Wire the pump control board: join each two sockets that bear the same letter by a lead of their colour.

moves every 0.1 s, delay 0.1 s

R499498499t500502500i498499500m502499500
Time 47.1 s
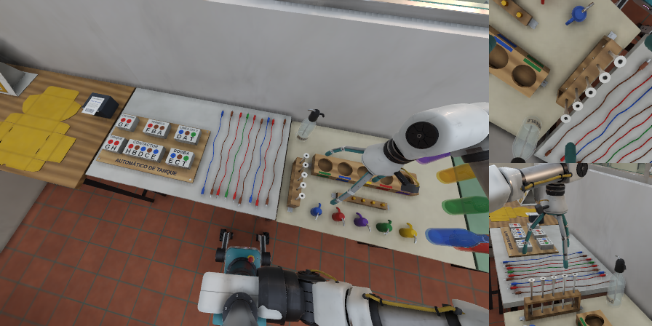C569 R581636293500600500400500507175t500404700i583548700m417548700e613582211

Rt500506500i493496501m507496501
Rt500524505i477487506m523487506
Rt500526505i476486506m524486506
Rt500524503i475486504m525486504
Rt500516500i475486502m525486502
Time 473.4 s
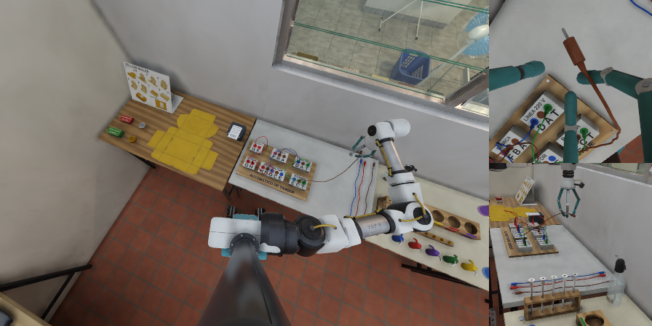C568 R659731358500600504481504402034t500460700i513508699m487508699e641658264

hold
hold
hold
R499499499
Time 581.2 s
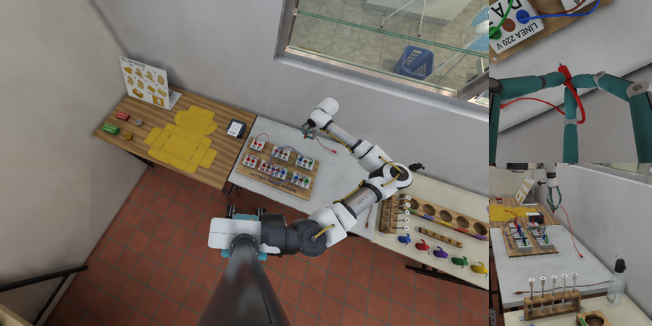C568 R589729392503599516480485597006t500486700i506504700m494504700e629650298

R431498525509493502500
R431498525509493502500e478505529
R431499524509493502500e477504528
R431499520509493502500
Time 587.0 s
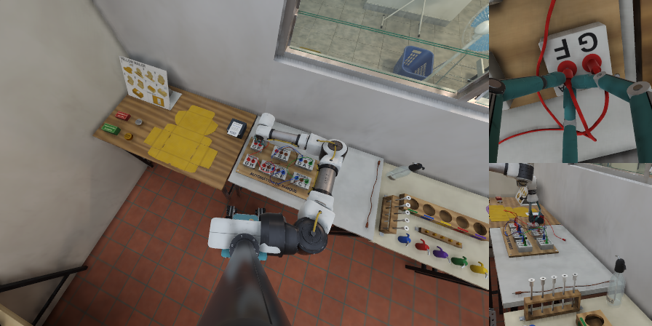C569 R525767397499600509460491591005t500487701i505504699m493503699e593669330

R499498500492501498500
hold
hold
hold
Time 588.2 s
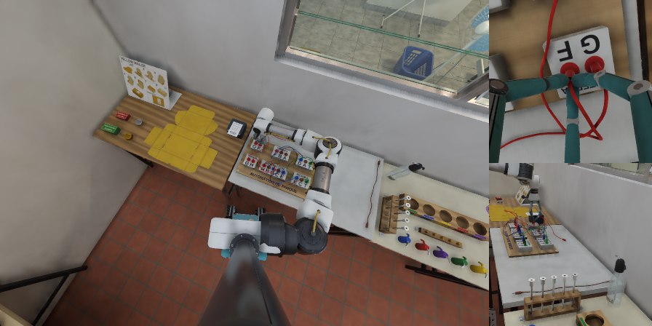C569 R525767397500600501461500592003t500491700i507504700m495506700e588669333

hold
hold
hold
Rt500506499m502497500
Rm502496501
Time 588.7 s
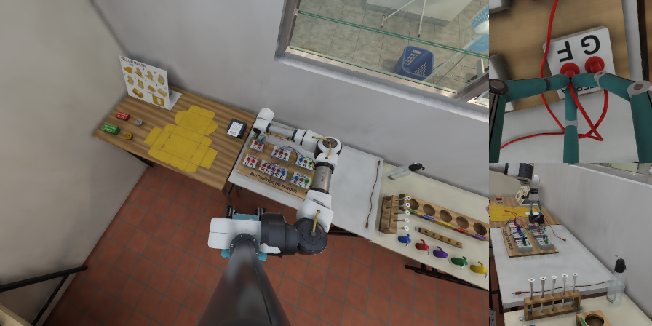C569 R525767397500600501461500592003t500492699i507504700m494505699e588669333

Ri497495498
R499499499t500508497m502495499
Rm502494498
hold
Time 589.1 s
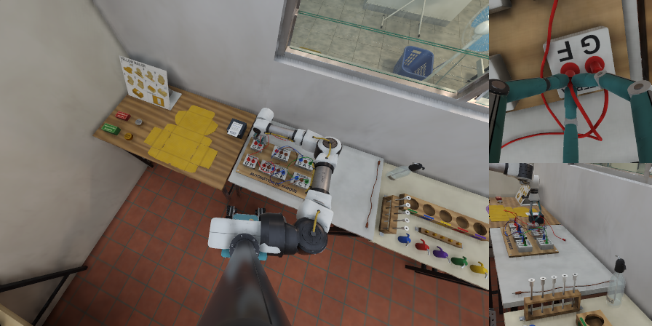C568 R525767397500600501461500592003t500492700i507504700m494504701e588669333

R499501499
R499503499
R499506499
R499509498
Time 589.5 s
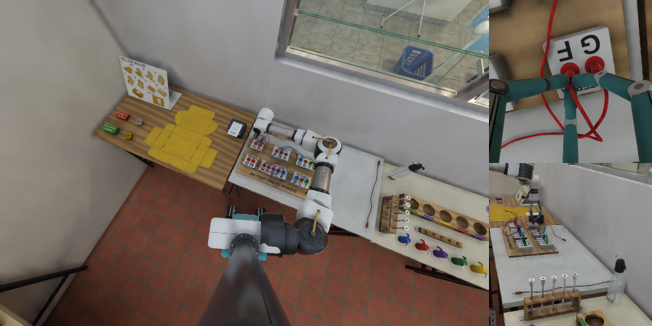C568 R525767397500600501461500592003t500492700i507504699m494504700e588669334

R500510498
R500511498m502496499
R501512497i498496499
R501514497t500506498
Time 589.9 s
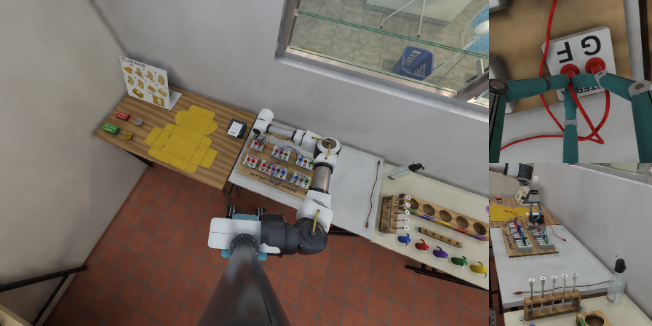C568 R525769398500600501461499592003t500492699i507505699m494504700e587670334

R501515497
hold
R500507498m501497500e499501500
R499501499
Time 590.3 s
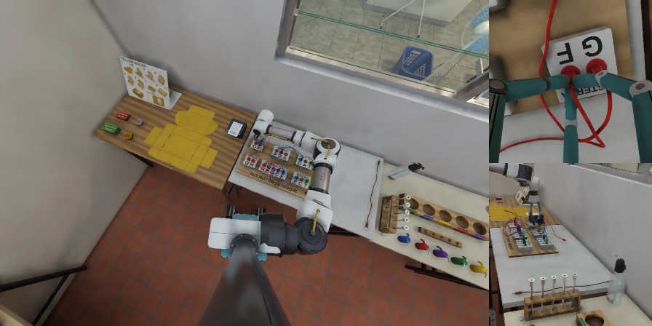C568 R526770398500600501461499592003t500492699i507505699m494504699e587671334

R499498499
R499498499
hold
hold
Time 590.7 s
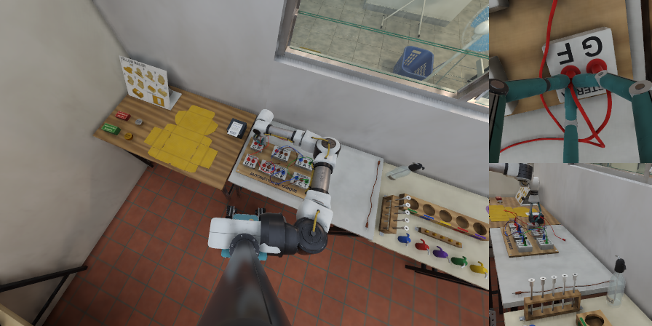C568 R525770397500600501461500592004t500492699i507505699m493505700e587670334

Rt500497499i503502499m497502499
hold
hold
Rt500497499i505503500m495502500
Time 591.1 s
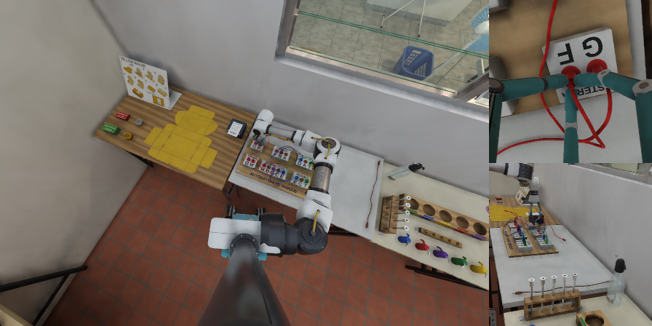C569 R525770396500600500461500592009t500490698i510506698m491506699e587670333

Rt500496500i504502501m496502501
Rt500494501i502501501m497501501
Rt500493502
Rt500494501
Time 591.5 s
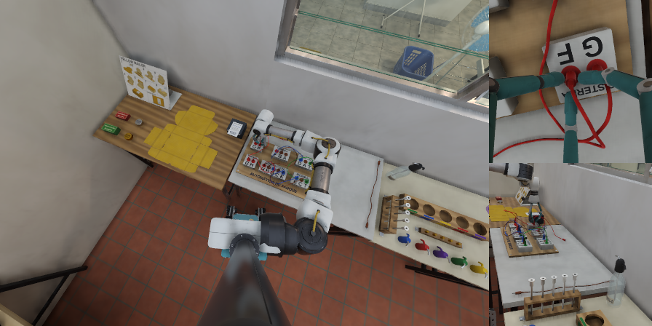C569 R525770396500600500461500592019t500484699i513509699m487508700e587670333

Rt500495500
Rt500495500
Rt500495500
Rt500494500
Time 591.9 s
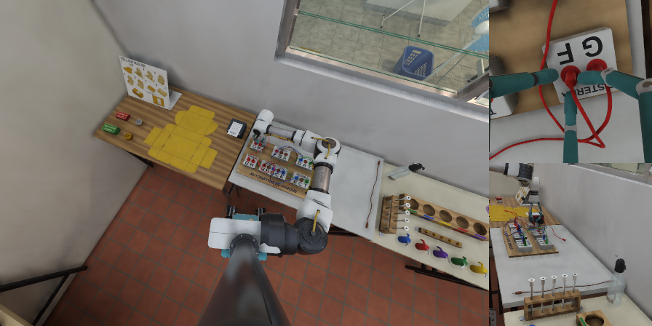C569 R525770396500600501461500592023t500477699i513508699m487508700e587670333

Rt500494500
Rt500494500
R499492499t500494500
R499480499t500494500
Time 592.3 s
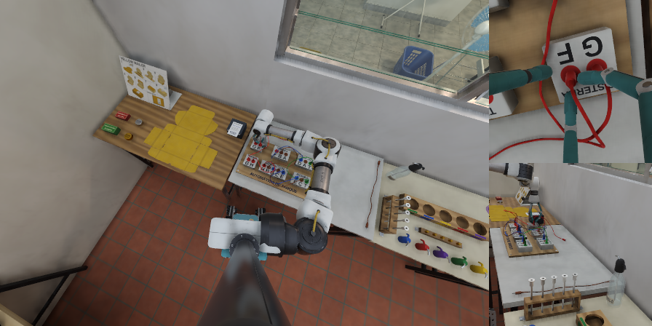C569 R525770396500600501461500592029t500469699i513508699m487508700e587670333

R499463499t500494500
R498448499t500494500
R499437499e507469501
R499430499e507465500
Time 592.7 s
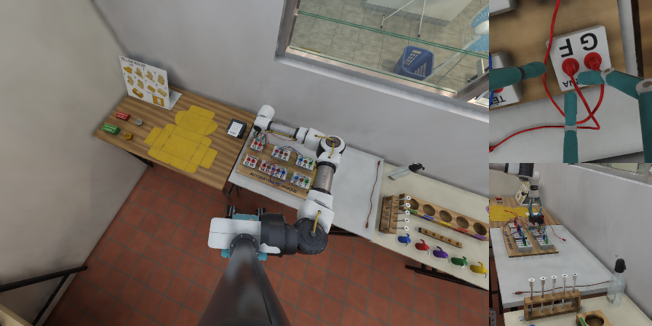C569 R525758397500600501461499592034t500461699i513508699m487508700e589665333

R499426499e505463500
R499425498e505464499
R498425498e502465499
R499425498e501466498
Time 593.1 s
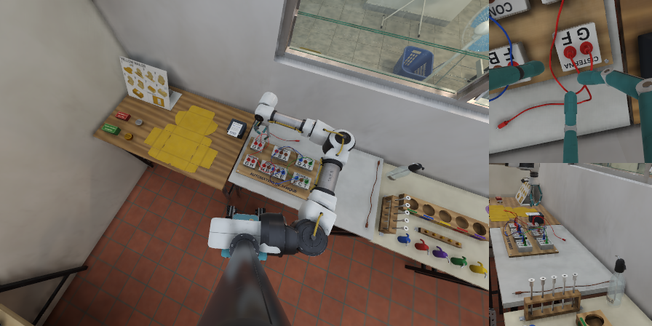C569 R525735397500600501461499592035t500460699i513508699m487508700e591653333

R499426499e499467498
R499431499e497468498
R499446499
R498466499
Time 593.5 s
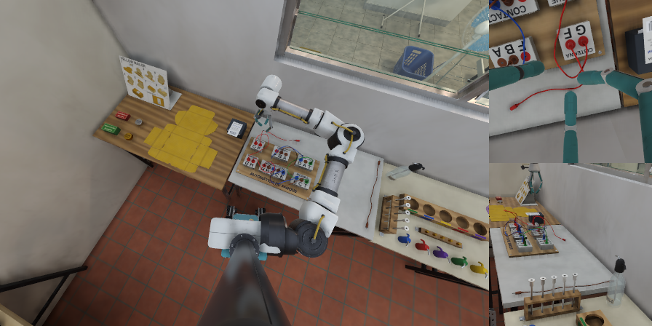C569 R525711397500600501461499592035t500460699i513508699m487508700e592641332

hold
hold
hold
hold
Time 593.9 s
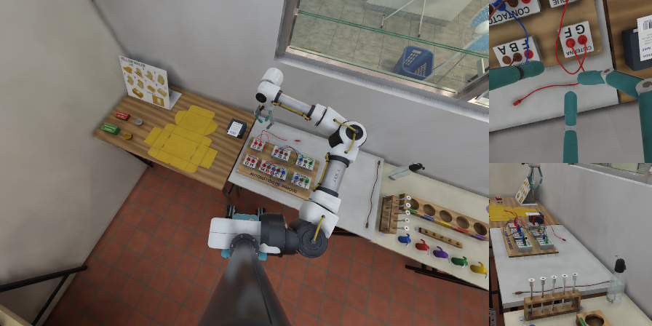C569 R525706396500600501461500592035t500460699i513508699m487508700e591637332

B501500500
B507497499
B517493499
B521491499
B515494499
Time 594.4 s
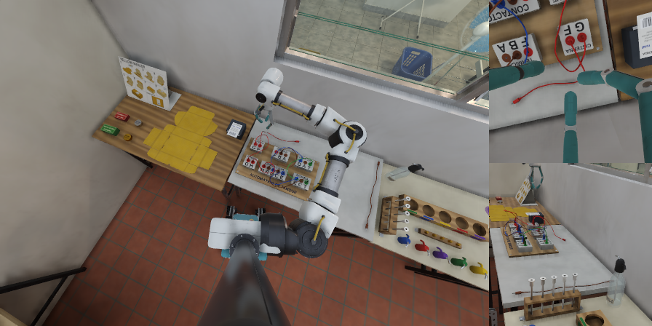C568 R526705397501600501461499592035t500460699i513508699m487508700e593637333

hold
hold
hold
hold
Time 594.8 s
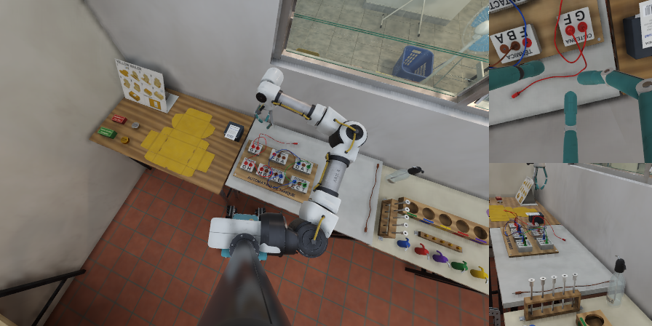C569 R525706396500600501461500592035t500460699i513508699m487508700e589637332

R499500501
hold
hold
hold
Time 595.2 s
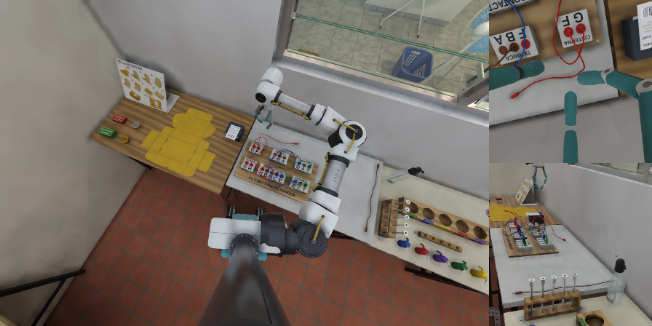C569 R525706396501600500461500592035t500460699i513508699m487508700e591637332

hold
hold
hold
hold
R499503499e501519502
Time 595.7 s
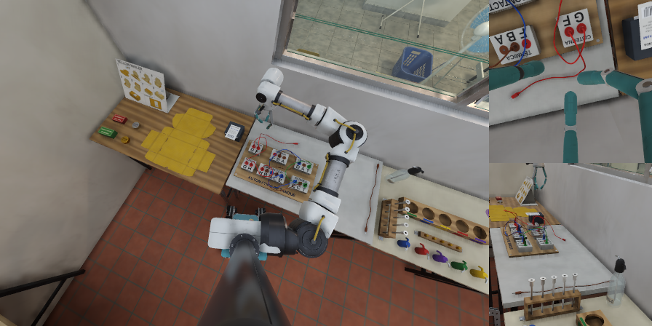C569 R526706396500600501461500592035t500460699i513508699m487508700e591637332

R499511499e500537503
R499521499e500554505
R499529499e499563505
R499535499e499566505
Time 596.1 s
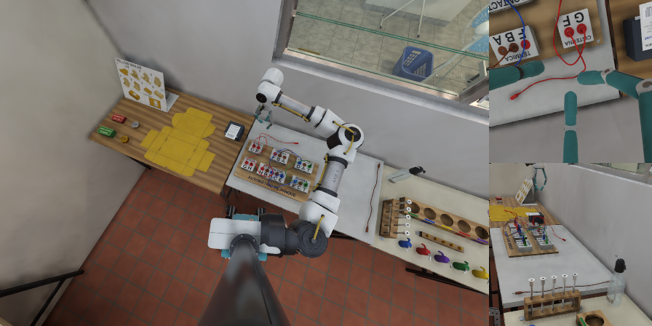C568 R526706396500600501461500592035t500460699i513508699m487508700e591643332

R498536499e499562504
R498534499e498558504
R498531499e497554504
R499527498e497549504
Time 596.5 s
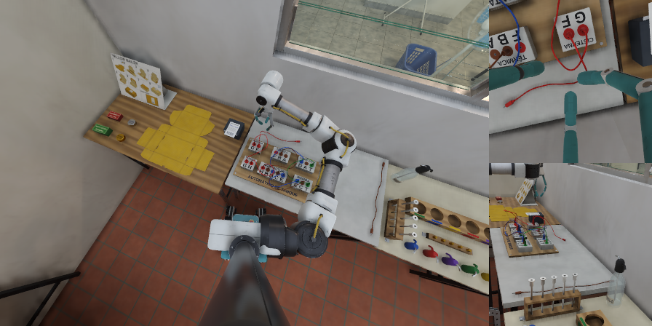C569 R525707394500600501461500592035t500460699i513508699m487508700e590653332

R499524499e497547504
R499518499e496545505
R499511498e495538504
Re495526503
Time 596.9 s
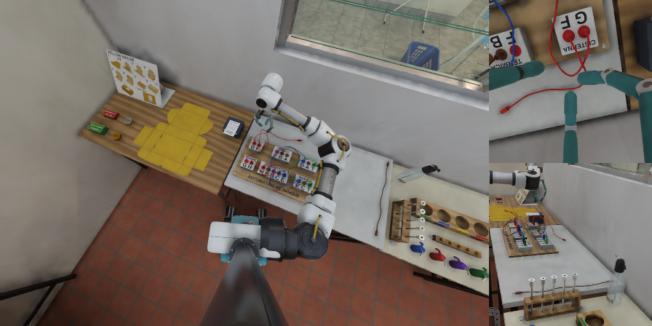C569 R525707391500600501461500592035t500460699i513508699m487508700e589659330

hold
hold
hold
hold
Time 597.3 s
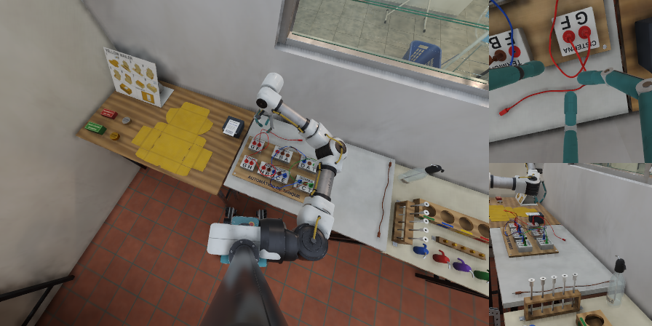C569 R525705390500600501461500592035t500460699i513508699m487508700e588663330

R511499501500498500500e512490495
R526499502500495500500e524479490
R544498505500488500500e535469483
R557499506499482500500e538471479
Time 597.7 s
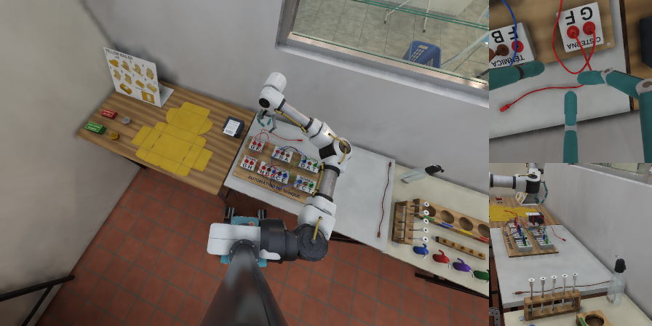C569 R530706390501600500458500591035t500460699i513508699m487508700e591660328

R565499507499477500500e536480478
R569501507499474500500e533492478
R571505507499473499500e529500479
R571510507499472499500
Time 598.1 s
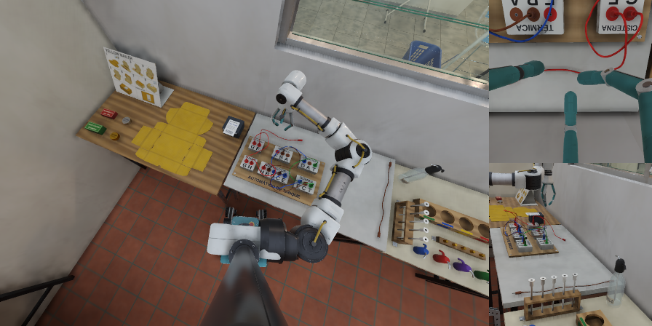C569 R551706393501600500436501577035t500460699i513508699m487508700e603652322

R568519507499472499500
R564528507499472499500
R557539506500473498500
R548549505500473498500
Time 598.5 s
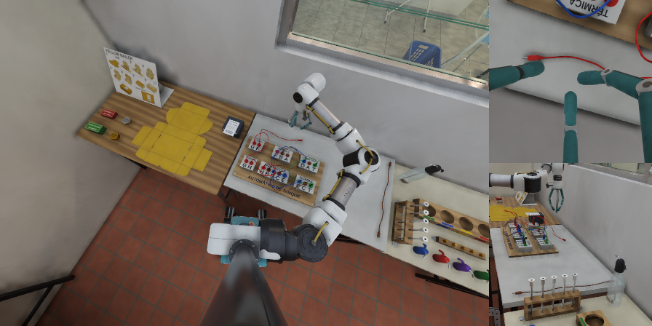C569 R573713396501600498415502553035t500460699i513508699m487508700e610654315

R537558503500472498500e509523490
R526564502500472498500e505524493
R516566501500475498500e501531494
R508565500500478499500e498532496
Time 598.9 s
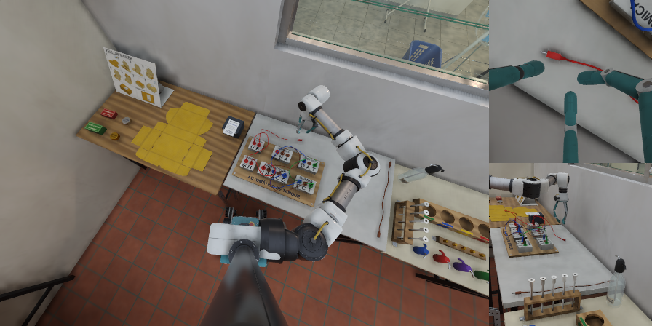C569 R586733398503600499403503525035t500460699i513508699m487508700e614661312

R503558499500485499500
R500547499
R499529498
R499513499501499500500
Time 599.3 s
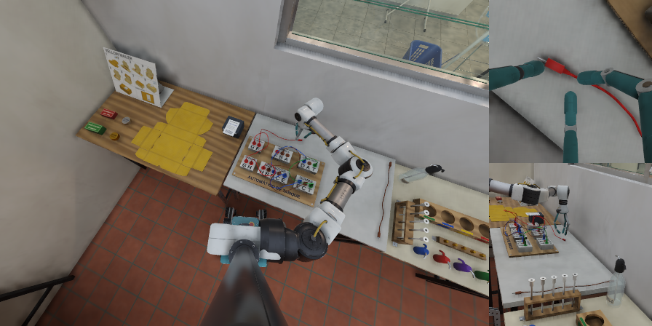C569 R587751398504600499400504509035t500460699i513508699m487508700e613670311

hold
R499499499
hold
hold
R502503500500499500500
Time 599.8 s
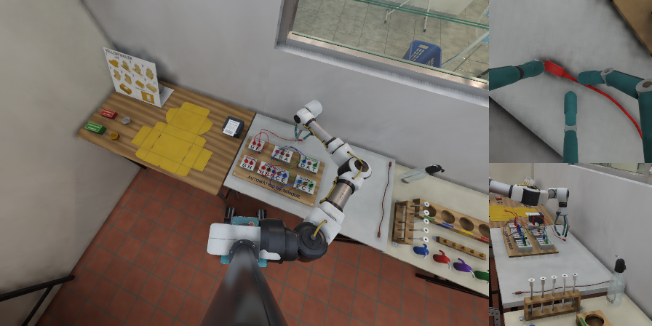C569 R587754398504600499400504508035t500460699i513508699m487508700e613672310

R505509500501498500500
R506513500
R506515500501498500500
R503513500
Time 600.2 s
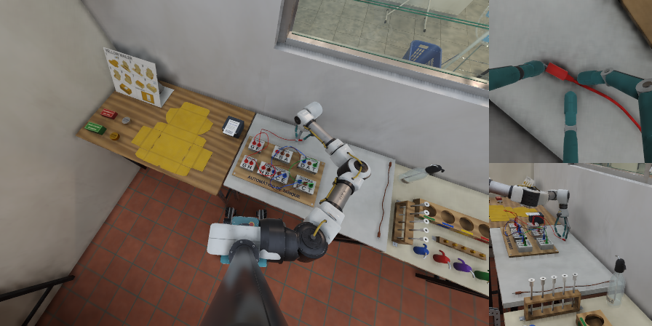C569 R589757398504600500400504506035t500460699i513508699m487508700e613673310

R501511500
hold
hold
hold
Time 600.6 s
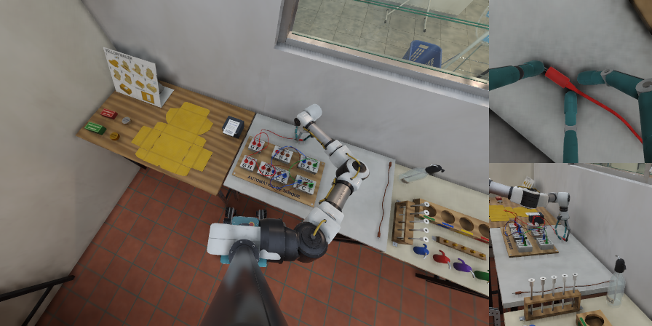C569 R590761399504600500400504505035t500460699i513508699m487508700e612675310

Rt500501501
hold
hold
Rt500501500
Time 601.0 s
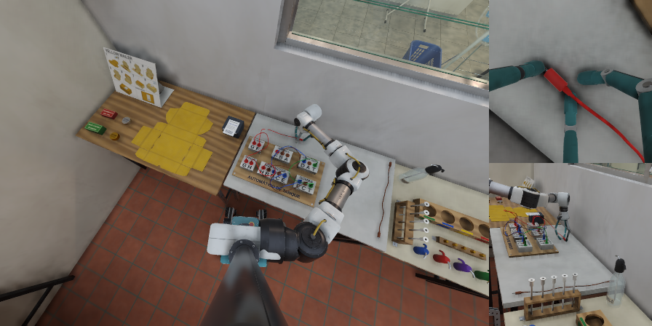C569 R590761399504600500400504505035t500460700i513508699m487508700e612675310

Rt500501499
Rt500500499
R499499500500503500500t500499498
R499498501500507500500t500498499
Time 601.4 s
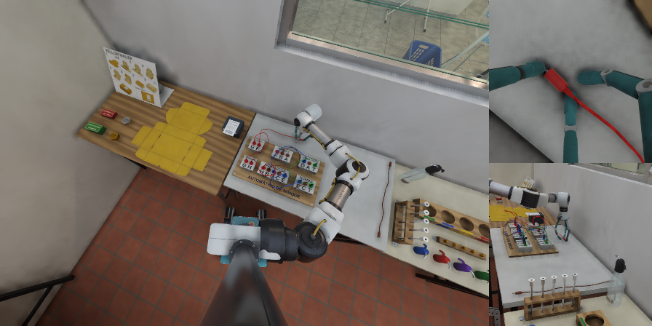C569 R590761398504600500400504506034t500460699i513508699m487508700e612675310

R499498503500511500500
R499498503500513500500t500499501
R500498503500513500500t500502501
R500498503500511500500t500502501
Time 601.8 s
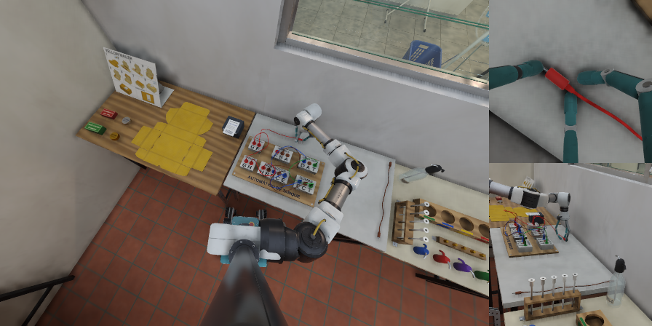C569 R590761400504600500402504517036t500458699i513508699m487508700e611675311

R500498502500509500500t500502501
R499498502500507500500t500502501
hold
Rt500501500
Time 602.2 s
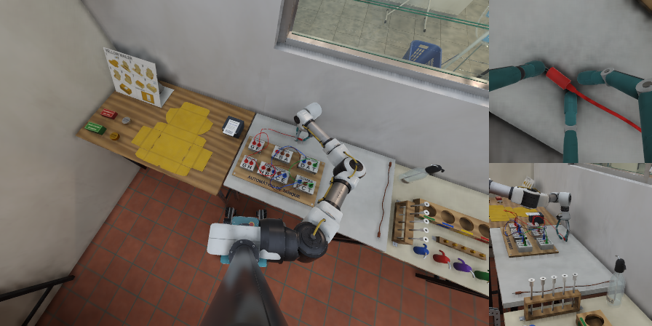C569 R590761401504600499404504527034t500461700i513508699m487508700e610675312

Rt500499499
hold
Rt500498498
Rt500498499
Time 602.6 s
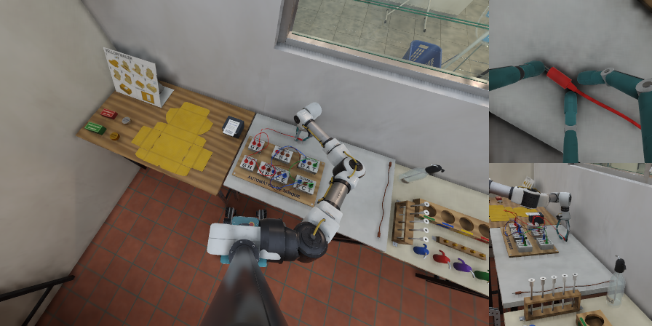C569 R590761401504600499404504528034t500460699i513508699m487508700e610675312

hold
Rt500500501
Rt500502501
Rt500502501
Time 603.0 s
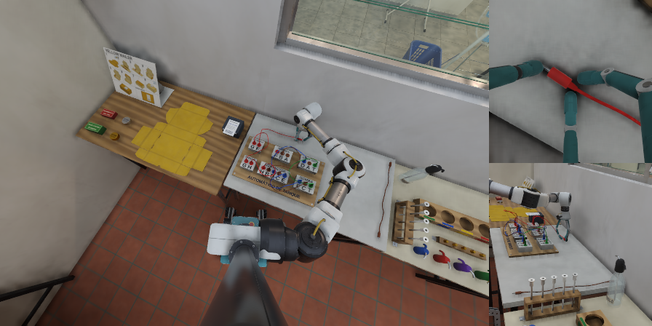C569 R590761401504600499404504528035t500459699i513508699m487508700e610675312

Rt500502501
Rt500502501
hold
hold
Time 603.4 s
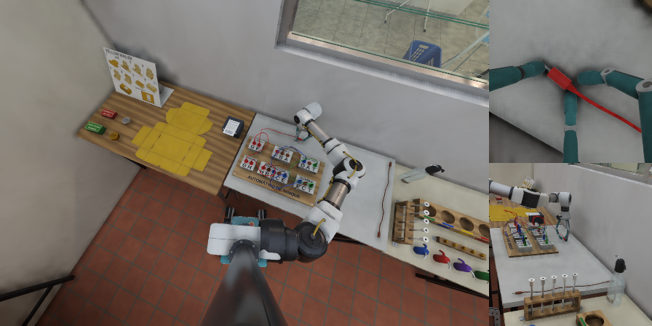C569 R590761401504600499404504528034t500461700i513508699m487508700e610676312

R499499499t500499499
Rt500498498
hold
Rt500498499
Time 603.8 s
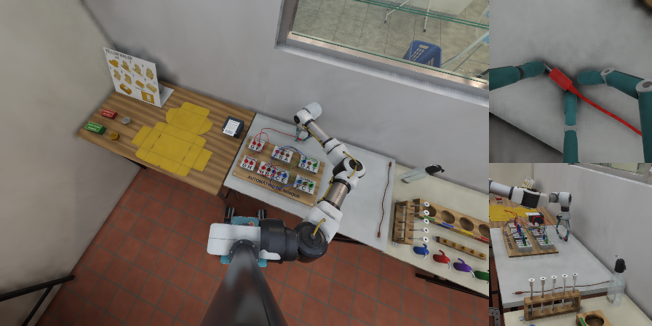C569 R590761401504600499404504528035t500460699i513508699m487508700e610676312

Rt500500501m500500499
hold
hold
R499496497500495500500i501499500
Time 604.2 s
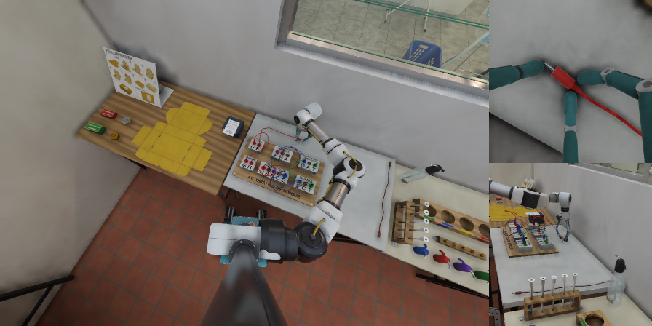C569 R590761401504600499404504528035t500459699i513508699m487508699e610676312

R498494495500491500500i501499501m500500501
R498492496500491500500
R499492497
R499493498i499500500
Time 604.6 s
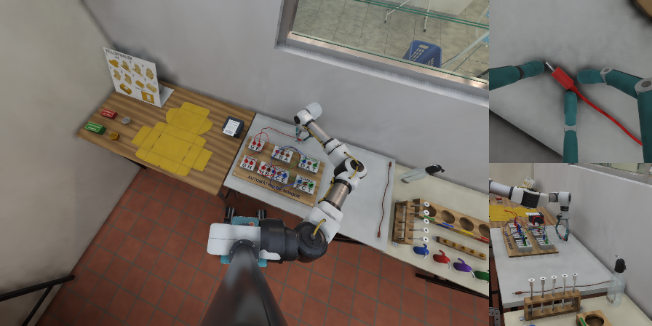C569 R590760400504600499402504520035t500460699i514507700m487508700e610675311

hold
hold
hold
hold
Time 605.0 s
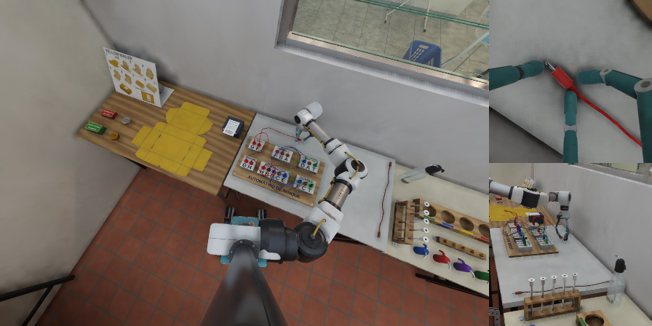C569 R590759400504600499402504519035t500460699i513508700m487508700e611675311

hold
hold
hold
R498498501500508499500
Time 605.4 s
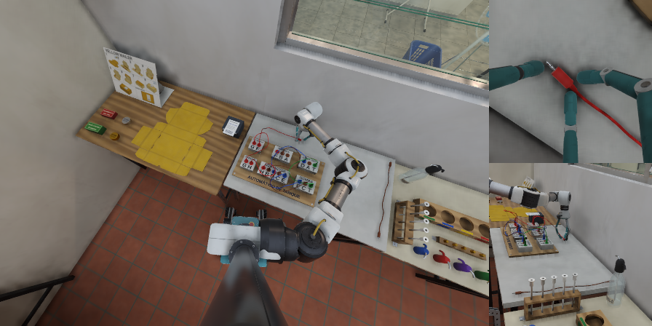C569 R590759400504600499402504519035t500460699i513508700m487508700e611675311

R498499503500515499500e493501505
R497500504500521499500
R497501503500522500500
R497503502500517500500
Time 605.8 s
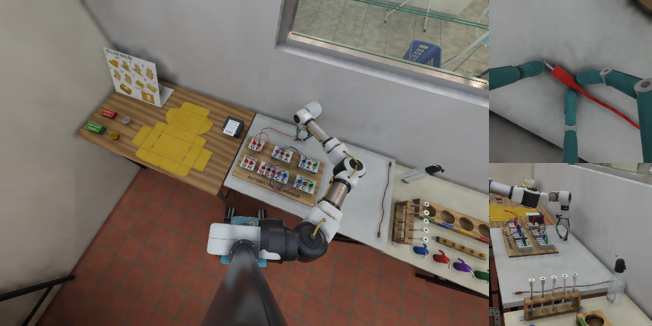C569 R590760401504600499406504535035t500460699i513508700m487508700e610675312

R498504501501511500500
hold
R499501499t500501500
R499499499500501500500
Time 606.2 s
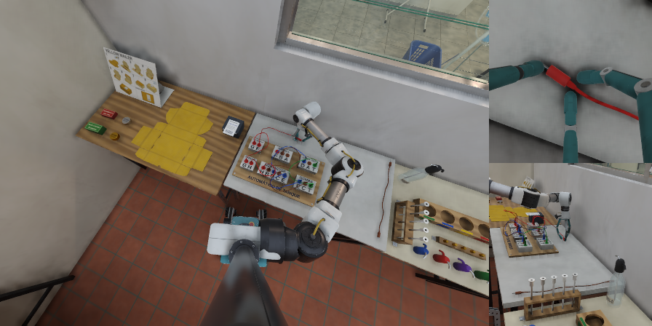C569 R589761402504600499412504547035t500459699i513508700m487508700e608676313

Ri500500499
Rt500501500
hold
Rt500502500
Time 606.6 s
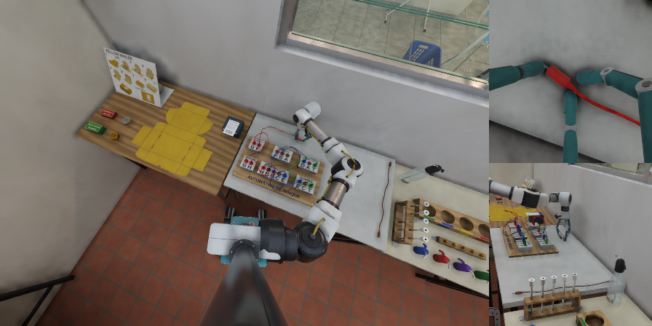C569 R589761402504600498412504547034t500460700i513507699m487508700e608676313

Rt500501500m500500499
Ri497498501m503498500
Rt500499500m503498501
Rt500498500m503498501
